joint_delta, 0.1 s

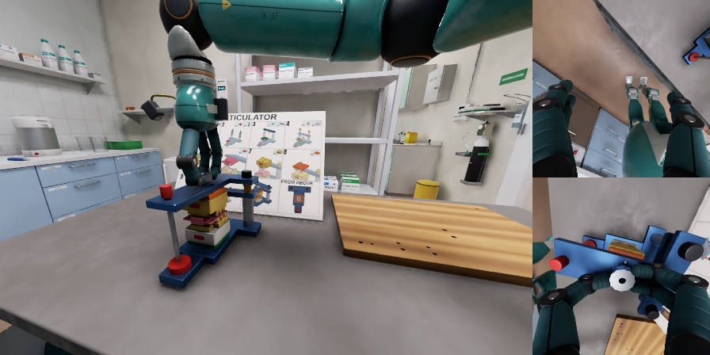R joints 98 41 -70 86 -87 93 -91, 501 -60 125, 0 0 -100, 92 -40 -1, 21, tips 0 -19 129, 12 19 130, -12 18 129. L joints 104 78 -66 115 -69 98 -27, 397 227 232, 0 0 -100, 0 -100 0, 126, tips 0 75 145, 12 -74 147, -12 -74 147. Torso joints 468. Base. Head -24 14. Camera 192 -38 208, 88 -39 -25, -41 -91 0

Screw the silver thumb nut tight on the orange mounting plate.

R501501497497501497768485t500508496i500495497m500496498 L500499499499499500499500 B500500500
